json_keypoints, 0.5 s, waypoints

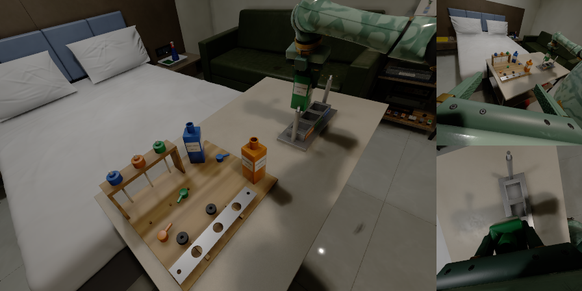R 25 -707 193, -20 -19 -96, -65 76 -1, 52. L 395 108 425, 14 -93 -35, -99 -13 -6, 110. Base. Camera 350 -117 509, -1 -74 -67, -99 12 -12
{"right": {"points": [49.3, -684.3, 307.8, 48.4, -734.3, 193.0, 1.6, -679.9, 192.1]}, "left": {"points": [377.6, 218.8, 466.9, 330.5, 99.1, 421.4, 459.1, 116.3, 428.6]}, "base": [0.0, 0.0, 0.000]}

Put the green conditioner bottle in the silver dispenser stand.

{"right": {"points": [31.1, -662.9, 304.1, 28.0, -709.9, 189.0, -14.8, -659.9, 188.5]}, "left": {"points": [377.7, 218.9, 466.8, 330.7, 99.2, 421.3, 459.3, 116.4, 428.6]}, "base": [0.0, 0.1, 0.000]}
